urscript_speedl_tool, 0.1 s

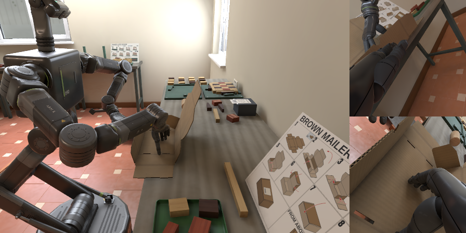R -79 509 870, 8 100 2, -4 -2 100, 96, tips 15 -10 123, 21 106 124, 3 108 125, -13 107 121, -29 104 102. L -287 539 1014, 24 91 -33, -57 41 71, 29, tips 56 -104 74, 27 -144 96, 4 -153 102, -18 -143 100, -39 -122 85. Base. Camera 1304, -1 39 92, 100 2 0

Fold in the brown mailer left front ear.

speedl(in_tool([0.002, 0.007, -0.002, 0.00, 0.00, 0.00]), a=5) # right
rq_move(0) # right
set_thumb([0.000, 0.000, 0.000]) # right
set_index([0.000, 0.000, 0.000]) # right
set_middle([0.000, 0.010, -0.003]) # right
set_ring([0.000, 0.000, 0.000]) # right
set_little([0.000, 0.000, 0.000]) # right
speedl(in_tool([-0.111, 0.162, -0.088, -0.19, 0.28, -0.13]), a=5) # left
rq_move(176) # left
set_thumb([0.000, 0.000, 0.000]) # left
set_index([0.000, 0.000, 0.000]) # left
set_middle([0.000, 0.000, 0.000]) # left
set_ring([0.000, 0.000, 0.000]) # left
set_little([0.000, 0.000, 0.000]) # left
set_base([0.000, 0.000, 0.00])
